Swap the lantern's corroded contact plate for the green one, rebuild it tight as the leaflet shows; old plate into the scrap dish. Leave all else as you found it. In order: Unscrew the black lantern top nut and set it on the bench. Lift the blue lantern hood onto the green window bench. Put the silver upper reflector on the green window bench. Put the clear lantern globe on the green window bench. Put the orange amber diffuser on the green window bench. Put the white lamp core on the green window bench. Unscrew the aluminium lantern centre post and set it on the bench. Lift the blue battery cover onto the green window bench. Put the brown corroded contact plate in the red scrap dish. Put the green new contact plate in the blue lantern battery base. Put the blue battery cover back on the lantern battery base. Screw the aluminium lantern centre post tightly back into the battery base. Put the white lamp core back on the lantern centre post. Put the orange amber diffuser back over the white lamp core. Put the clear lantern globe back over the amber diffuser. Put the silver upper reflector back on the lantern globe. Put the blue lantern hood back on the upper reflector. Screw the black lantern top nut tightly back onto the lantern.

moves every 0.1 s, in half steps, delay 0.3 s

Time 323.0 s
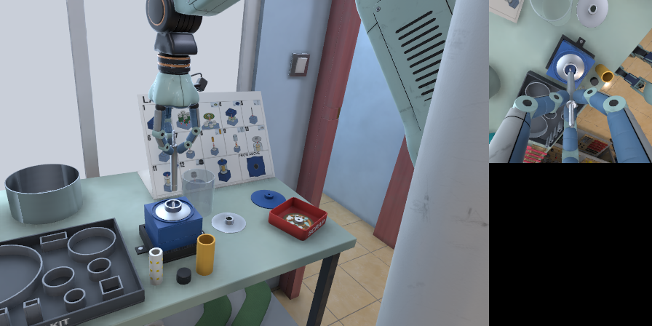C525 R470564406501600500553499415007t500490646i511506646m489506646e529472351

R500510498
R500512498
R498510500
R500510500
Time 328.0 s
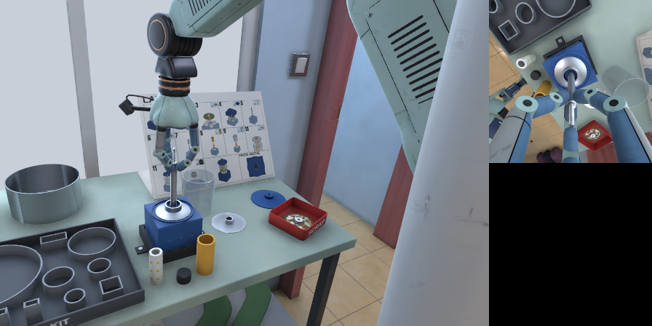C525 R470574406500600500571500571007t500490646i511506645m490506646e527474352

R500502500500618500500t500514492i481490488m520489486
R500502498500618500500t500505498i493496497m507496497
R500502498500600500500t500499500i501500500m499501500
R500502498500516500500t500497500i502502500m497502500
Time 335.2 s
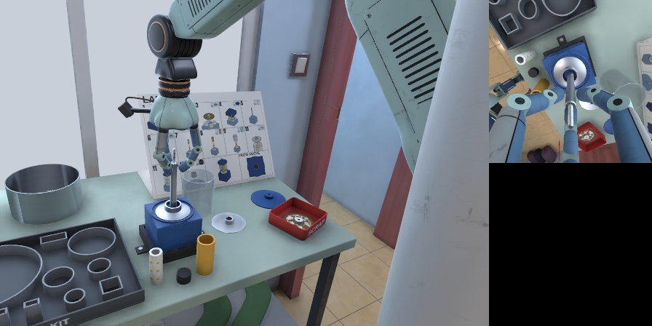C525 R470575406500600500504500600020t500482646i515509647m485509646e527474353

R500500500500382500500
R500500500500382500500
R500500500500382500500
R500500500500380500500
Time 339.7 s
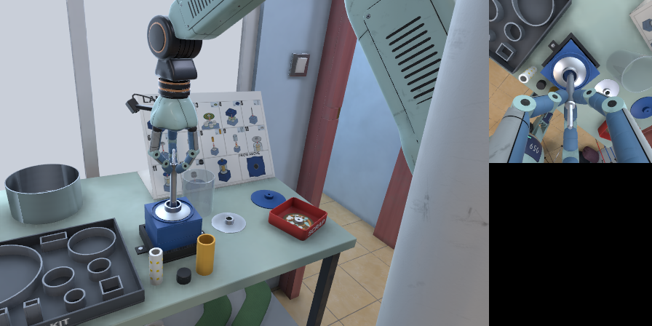C525 R470575406500600500590500544008t500488646i510506646m490506646e527475353

R500498500500604500500t500499500i501500500m499500500
R500500500500518500500t500497500i503502500m497502500
R500500500500430500500t500496500i503502500m497502500
R500500500500390500500
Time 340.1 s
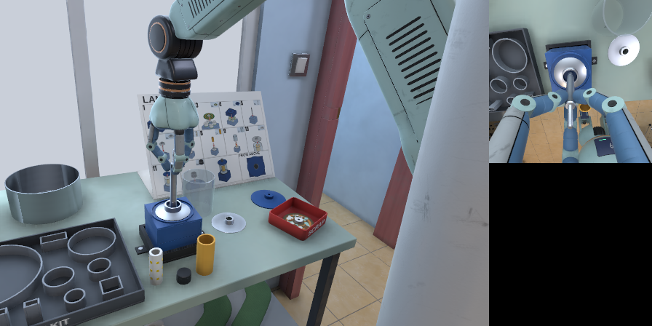C525 R470575406500600500595500469009t500487646i510506646m489506646e527475353

R500500500500382500500t500499500i502501500m498501500
R500500500500382500500t500499500i502501500m498501500
R500500500500382500500i502501500
R500500500500380502500
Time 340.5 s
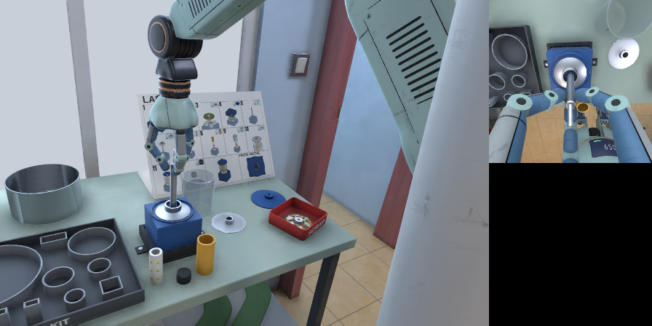C525 R470575406500600500598500518017t500483646i513508647m486508646e527475353

R500500500500380502500t500499501
R500500500500382500500
R500500500500380500500
R500500500500382500500
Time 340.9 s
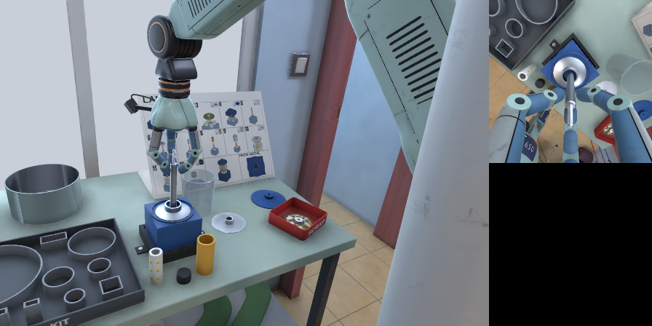C525 R470575406500600500547500588020t500482646i515509647m485509646e527474353

R500500500500384500500
R500500500500382500500
R500500500500380500500
R500500500500380500500
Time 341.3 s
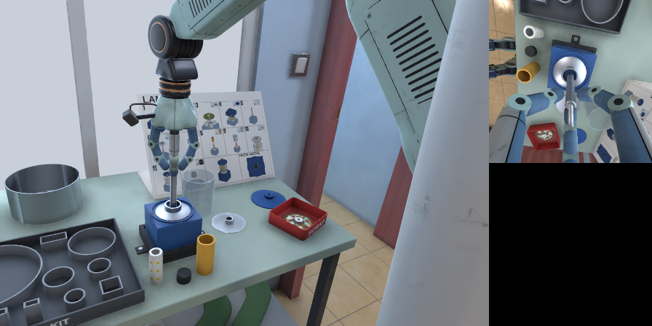C525 R470575406500600500461500592020t500482647i516509647m485509646e527474353

R500500500500382500500
R500500500500384500500
R500500500500382500500
R500500500500382500500
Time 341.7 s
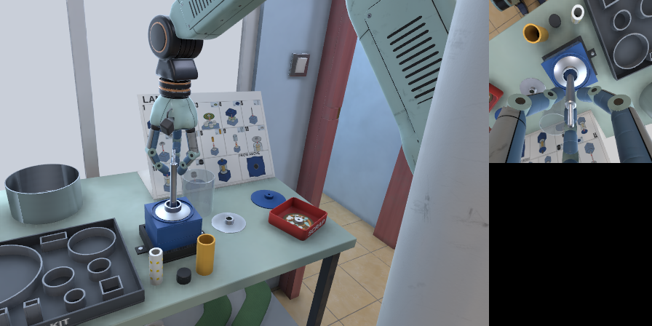C525 R470575406500600500403500526020t500482647i516509647m485509646e527474353

R500500500500382500500
R500500500500384500500
R500500500500382500500
R500500500500382500500
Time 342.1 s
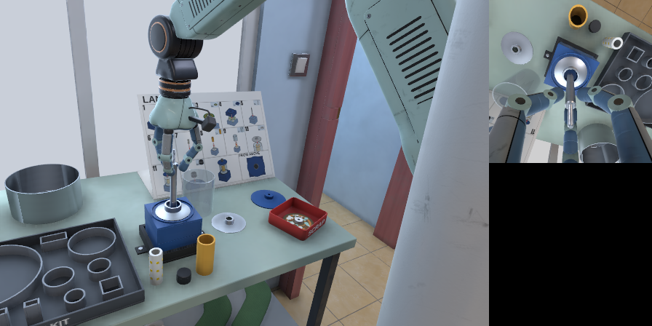C525 R470575406500600500419500441020t500482647i516509647m485509646e527475353

R500500500500380502500t500505500i496497500m503498501
R500500500500382502500
R500500500502390500500t500506500i496497500m504498500
R500500500502432500500t500505500i495497500m505497500
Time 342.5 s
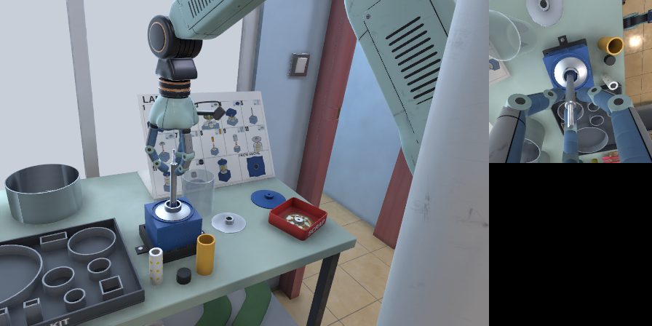C525 R470575406500600499508500400019t500483647i515509647m485509646e527475353

R500500498500478500500t500501500i495497500m505497500
Rt500505497i495497497m505497497
Rt500513493i485491490m515492490
R500500500500508500500t500521488i477487482m524487482
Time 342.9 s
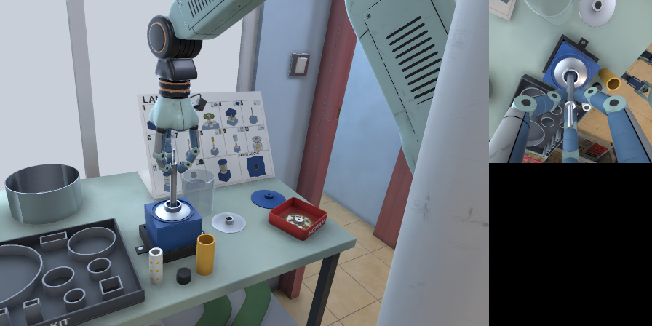C525 R470575406500600500557500418011t500487648i511507648m488507648e527474353

R500498500500550500500t500522486i475485480m526486480
R500498500500594500500t500522487m525486481
R500498498500612500500t500521487
R500498498500616500500
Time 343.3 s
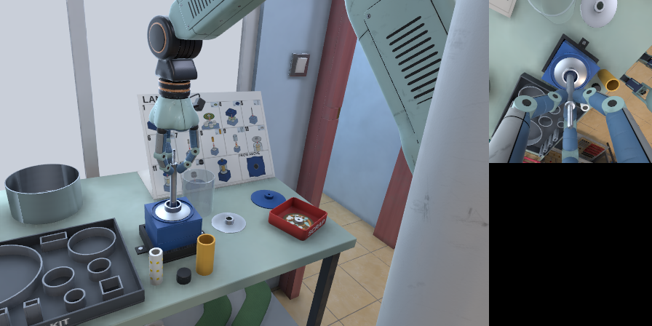C525 R470575406500600500550500413008t500488647i510506646m489506646e527475353

R500498498500618500500
R500498500500618500500
R500498500500618500500
R500498498500616500500
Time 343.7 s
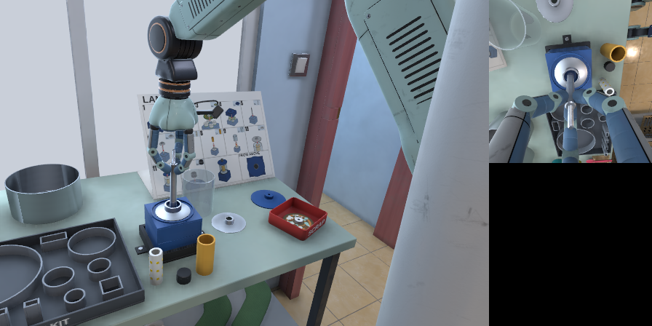C525 R470575406500600500458500409008t500488646i510506646m490506646e527475353

R500498498500618500500
R500498500500618500500
R500498500500620500500
R500498500498618500500
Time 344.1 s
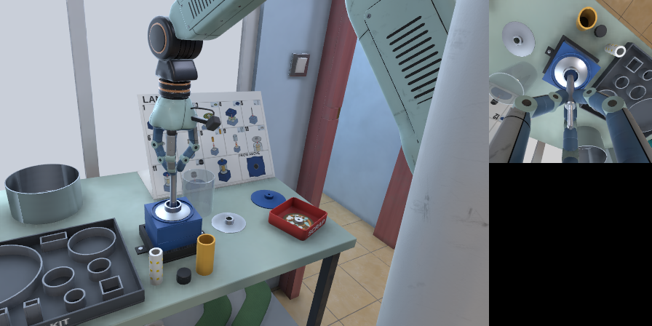C525 R470575406500600500406500465008t500488646i510506646m490506646e527474353

R500498500498616500500
R500498500500616500500
R500498500500620500500
R500498500500618500500
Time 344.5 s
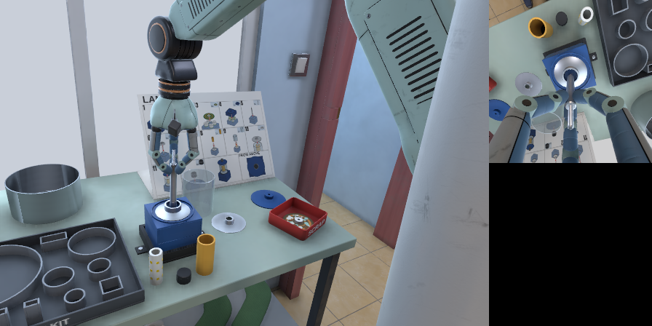C525 R470575406500600500415500552008t500488646i510506646m490506646e527475353

R500498500500618500500
R500498500500620500500
R500498500500618500500
R500498500500620498500
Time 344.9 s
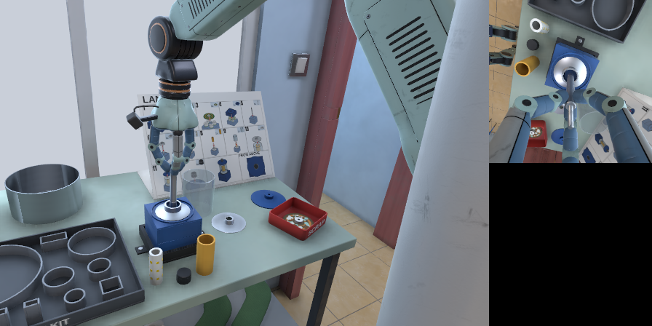C525 R470575406500600500488500599008t500488646i510506646m490506646e527475353

R500498500500618498500
R500498500500616500500
R502498500500618500500
R502498498500618500500t500516492i481488487m519489487
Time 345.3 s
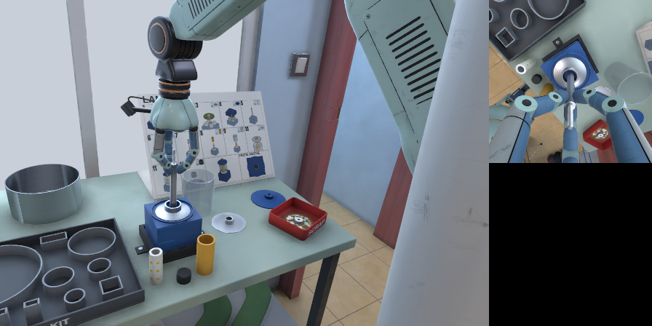C525 R470575406500600500570500571008t500488646i510506646m490506646e527475353

R500498498500620500500t500506497i493496496m507496496
R500498500500602500500t500499500i501501500m499501500
R500498500500516500500t500497500i502502500m497501500
R500500500500428500500t500495500i504502500m496502500
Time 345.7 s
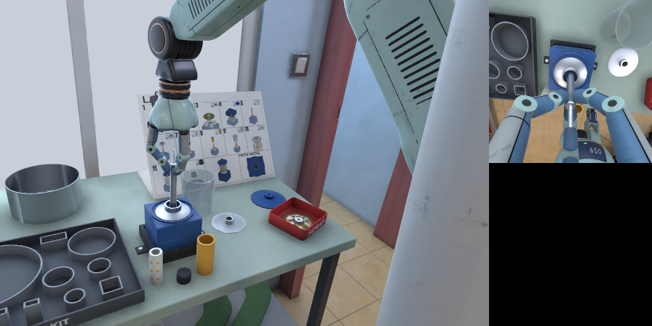C525 R470575406500600500599500489008t500488646i511506646m490506646e527475353

R500500500500390500500
R500500500502384500500
R500500500500382500500i501501500m498501500
R500500498500380500500i501501500
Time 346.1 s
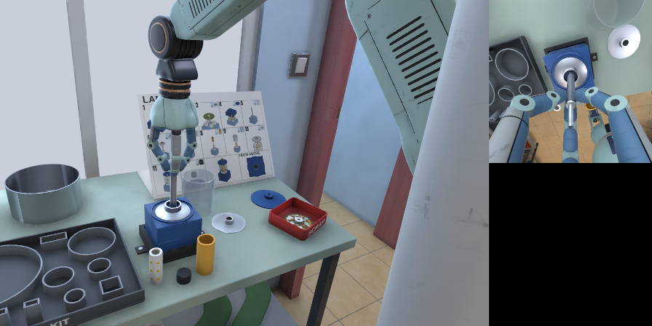C525 R470575406500600500600500496016t500484647i514508647m486508646e527475353

R500500500500380500500t500499500
R500500500500380500500
R500500500500380500500
R500500500500380500500
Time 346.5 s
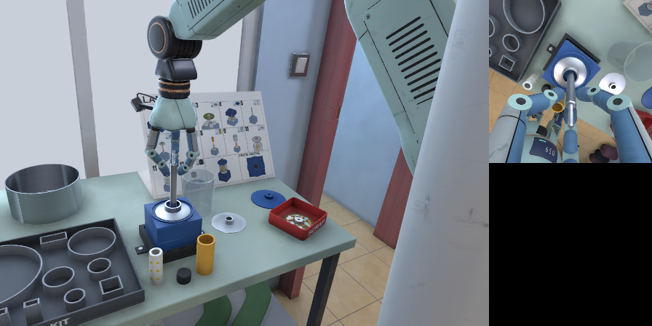C525 R470575406500600500566500575020t500482647i516509647m484509646e527475353

R500500500500382500500
R500500500498384500500
R500500500498382500500
R500500500500382500500
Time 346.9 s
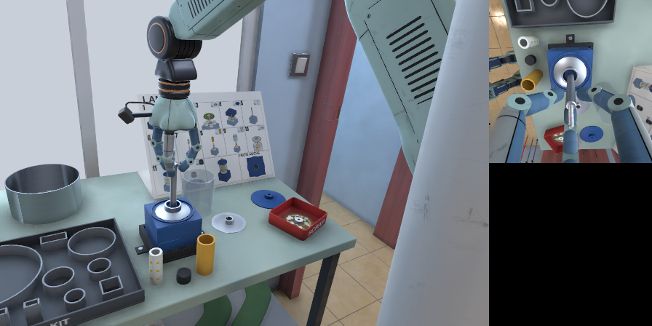C525 R470575406500600500481500598021t500481647i516509647m484509646e527475353

R500500500500382500500
R500500500500380500500
R500500500500382500500
R500500500500382500500
